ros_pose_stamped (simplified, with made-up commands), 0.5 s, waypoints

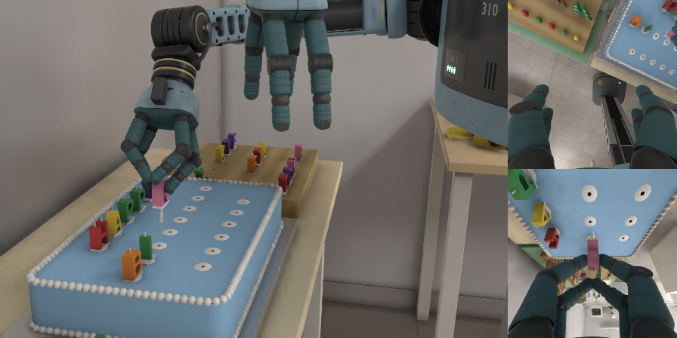R 568 12 1037, 23 54 -81, -92 40 1, 8, tips 18 -11 130, 19 13 130, -19 5 128, -19 -5 128. L 452 226 1184, 0 0 -100, 0 -100 0, 112, tips 19 66 131, 19 -66 131, -19 -66 131, -19 66 131. Base. Camera 603 815 1314, -19 -93 -31, -98 20 1
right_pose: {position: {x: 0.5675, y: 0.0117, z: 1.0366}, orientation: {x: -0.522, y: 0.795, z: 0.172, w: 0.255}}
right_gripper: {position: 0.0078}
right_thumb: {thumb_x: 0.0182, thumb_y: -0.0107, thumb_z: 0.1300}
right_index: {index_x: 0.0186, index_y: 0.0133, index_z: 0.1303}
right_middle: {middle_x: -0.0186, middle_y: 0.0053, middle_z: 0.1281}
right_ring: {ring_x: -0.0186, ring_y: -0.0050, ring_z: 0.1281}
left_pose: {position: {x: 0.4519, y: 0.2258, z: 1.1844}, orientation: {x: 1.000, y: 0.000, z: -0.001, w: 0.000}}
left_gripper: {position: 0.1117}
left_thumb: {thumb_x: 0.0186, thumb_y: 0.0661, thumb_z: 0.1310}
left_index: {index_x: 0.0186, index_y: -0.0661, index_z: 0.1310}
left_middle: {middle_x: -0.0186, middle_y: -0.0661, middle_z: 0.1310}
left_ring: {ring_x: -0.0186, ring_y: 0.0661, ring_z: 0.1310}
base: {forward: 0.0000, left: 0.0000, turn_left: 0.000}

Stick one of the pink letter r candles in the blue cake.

right_pose: {position: {x: 0.5715, y: 0.0151, z: 1.0229}, orientation: {x: -0.521, y: 0.795, z: 0.170, w: 0.259}}
right_gripper: {position: 0.0000}
right_thumb: {thumb_x: 0.0182, thumb_y: 0.0064, thumb_z: 0.1219}
right_index: {index_x: 0.0186, index_y: -0.0138, index_z: 0.1153}
right_middle: {middle_x: -0.0186, middle_y: -0.0137, middle_z: 0.1161}
right_ring: {ring_x: -0.0186, ring_y: 0.0140, ring_z: 0.1161}
left_pose: {position: {x: 0.4516, y: 0.2251, z: 1.1846}, orientation: {x: 1.000, y: 0.000, z: -0.001, w: 0.000}}
base: {forward: -0.0001, left: -0.0001, turn_left: 0.000}
